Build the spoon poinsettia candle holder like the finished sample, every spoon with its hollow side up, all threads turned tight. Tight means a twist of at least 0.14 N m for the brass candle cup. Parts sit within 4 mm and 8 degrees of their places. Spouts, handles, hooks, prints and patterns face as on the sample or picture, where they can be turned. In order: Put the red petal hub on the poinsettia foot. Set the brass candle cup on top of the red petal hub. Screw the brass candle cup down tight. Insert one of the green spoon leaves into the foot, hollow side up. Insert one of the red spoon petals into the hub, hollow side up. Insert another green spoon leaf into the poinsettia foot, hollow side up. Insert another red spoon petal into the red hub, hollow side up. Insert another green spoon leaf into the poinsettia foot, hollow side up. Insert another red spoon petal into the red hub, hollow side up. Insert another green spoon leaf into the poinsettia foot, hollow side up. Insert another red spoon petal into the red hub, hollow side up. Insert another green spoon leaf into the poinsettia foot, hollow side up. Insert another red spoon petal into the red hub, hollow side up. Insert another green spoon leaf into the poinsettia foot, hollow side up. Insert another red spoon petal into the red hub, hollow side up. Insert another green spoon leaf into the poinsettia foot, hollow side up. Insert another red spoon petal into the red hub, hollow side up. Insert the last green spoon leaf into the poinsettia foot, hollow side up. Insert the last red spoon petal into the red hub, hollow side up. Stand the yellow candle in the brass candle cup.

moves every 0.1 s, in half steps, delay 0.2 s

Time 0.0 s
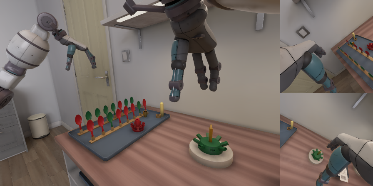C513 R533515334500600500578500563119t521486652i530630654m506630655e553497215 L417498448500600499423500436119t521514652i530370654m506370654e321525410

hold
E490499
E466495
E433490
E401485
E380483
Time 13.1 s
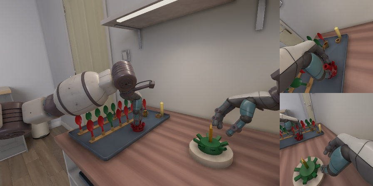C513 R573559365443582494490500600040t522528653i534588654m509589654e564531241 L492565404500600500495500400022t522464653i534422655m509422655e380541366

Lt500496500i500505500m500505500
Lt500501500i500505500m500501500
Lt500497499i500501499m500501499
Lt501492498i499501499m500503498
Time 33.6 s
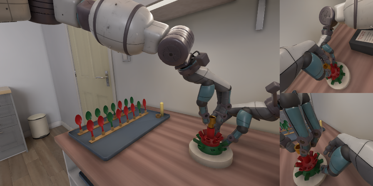C513 R570567363443582494491501600040t521527653i534588654m509589654e564535238 L555543355499600501404500473018t521462653i534425655m509422654e427446373

L503502503497552499500e478564522
Rt490496500e498516494 L504502501498552501500e479602528
L505502503498556501500e485628524
L505502503498560501500e500634513
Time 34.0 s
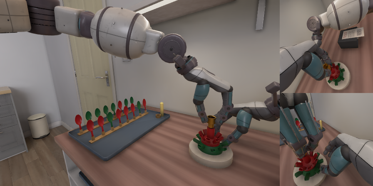C513 R570567363443582494491501600040t521528653i534588654m509589654e564535238 L555543355500600501401500517018t521462653i534426655m509422654e421460378

L505500503500562500500e519628500
Rt490497500 L505502503500564500500e534614489
L505502503498568501500
L505500503498556501500
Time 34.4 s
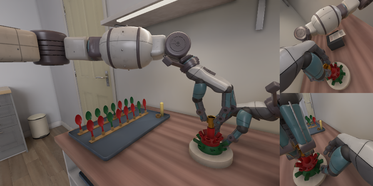C513 R570567363443582494491501600040t521527653i534588654m509589654e564535238 L555544355501600501419500559018t522463653i534426655m509423654e424486379

L504500501499530503500
L504500501501508502500
hold
hold
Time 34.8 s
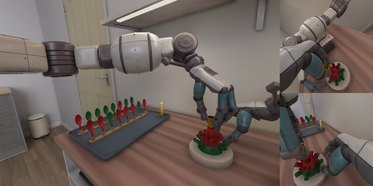C513 R570567363443582494491501600040t521527653i534588654m509589654e564535238 L554544355500600500437501578018t522463653i534426655m509423654e430491376

L503502503t500494499i499504499m500502499
L503504503t500499500i500501500m500501500
L503504503t500501500i500499500m500499500
hold
Rt490496500 Lt500501500i500499500m500499500
L503504503500494500500i500499500m500499500
L505506503500470500500t500505500i500495500m500495500
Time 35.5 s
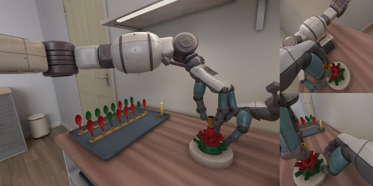C513 R570567363443582494491501600040t521528653i534588654m509589654e564535238 L555544355500600500437500578021t522464654i534424655m509421654e430491376

Rt491496500 L505506503500442500500t500508499i500488499m500492500e457478516
L503504503498432501500t500505499i499490499m500494500e451454518
L503502501499432498500t500501500i499495500
L502504499499434498500
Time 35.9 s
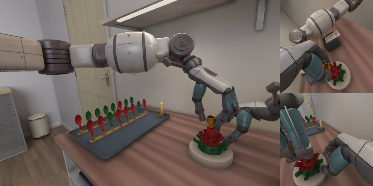C513 R570567363443582494491501600040t521528653i534588654m509589654e564535238 L555544356500600500418499557034t522470653i534416654m509415654e426489378

L502502499499436498500e479454507
Rt491496500 L503502501500438500500i500501500e489478504
L503502501500438500500e496502501
L503504501500434500500
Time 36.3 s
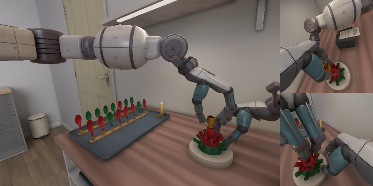C513 R570567363443582494491501600040t521528653i534588654m509589654e564535238 L555544355500600500400500506036t522470653i533414655m509414654e419478380

Rt492496500 L503502503502430499500
L503502501502426499500
L503502501500418500500e546494487
Rt492496500 L503502503501408502500
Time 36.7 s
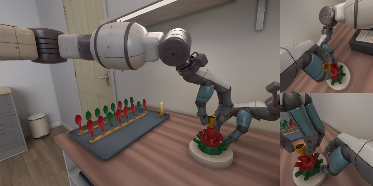C513 R570567363443582494491501600040t522528653i534588654m509589654e564535238 L555544356500600500408500462036t522470653i534414655m509414654e420478380

L503502503503400501500e586496468
L504502501503396503500
Rt492496500 L503502501501394504500e603506454
R499522498 L500510500501394504500e602500451
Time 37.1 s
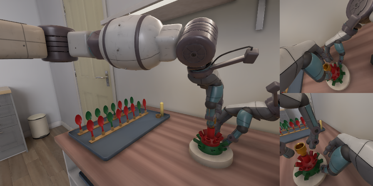C513 R570567363443582494491501600040t522528653i534588654m509589654e564535238 L555544356502600499453500412036t522470653i534414655m509414654e432478376

L503506501501394504500e603460442
L503502501502394506500e602424432
Rt492496500 L500500500502394506500e596414425
L500502500499394504500e587426424
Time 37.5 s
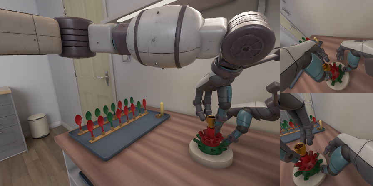C513 R570567363443582493491501600040t522527653i534588654m509589654e564535238 L555545356502600499530499405036t522470653i534414655m509414654e452476366

L501500502499404504500e574442428
L503498501499420503500e553478449
L504496501499446503500e531490467
L500506500499476503500
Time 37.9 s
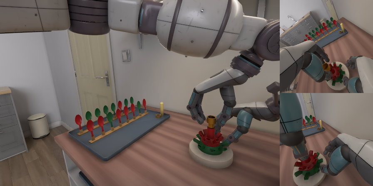C513 R570567363443582494491501600040t522528653i534588654m509589654e564535238 L555544355501600501586500449036t522470653i534414655m509414654e470461352

hold
L503500501
hold
hold
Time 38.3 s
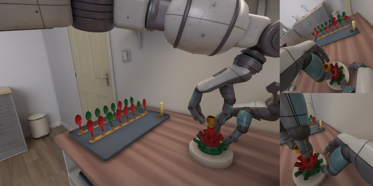C513 R570567363443582494491501600040t522528653i534588654m509589654e564535238 L555544355500600500593500464036t522470653i534414655m509414654e474460347

hold
L503504501
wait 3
Lt499496500i500504500m500503500
Lt499494500i500505500m500505500
L501502504i500505500
Lt500495500i500505500m500505500
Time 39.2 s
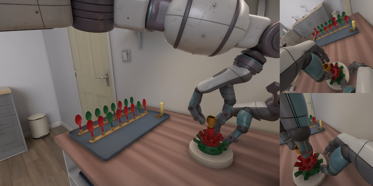C513 R570567363443582494491501600040t522528653i534588654m509589654e564535238 L555544355500600500593500464034t522469653i534415655m509414654e474460347

Lt500500499i500505500m500505500
Lt501496499i500501500m500501500
Rt491496499 Lt501487496i499504498m500503498
Lt502478494i499508497m500507497
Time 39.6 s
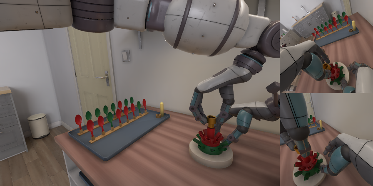C513 R570567363443582494491501600040t522528653i534588654m509589654e564535238 L555544355500600500593500464023t521465654i534422655m509421654e474460347

Lt503473491i499511496m499510495
Rt491497500 Lt503471490i498511496m499511495
Lt503473490
Lt503474491i498510497m500509496
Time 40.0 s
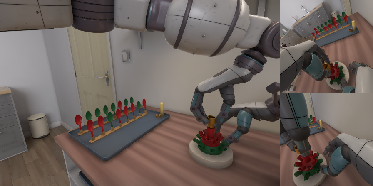C513 R570567363443582494491501600040t522527653i534588654m509589654e564535238 L555544355500600500593500464017t521461653i534424654m508423653e474460347

Lt503475492m500508497
Lt502477492i499509497
Rt491498500 Lt502478493i499508497m500507497
Lt502480493
L499502503500516500500t502481494i499507498m500506498
L499502504500546500500
L499502504500574500500
L499502504501594502500e452450528
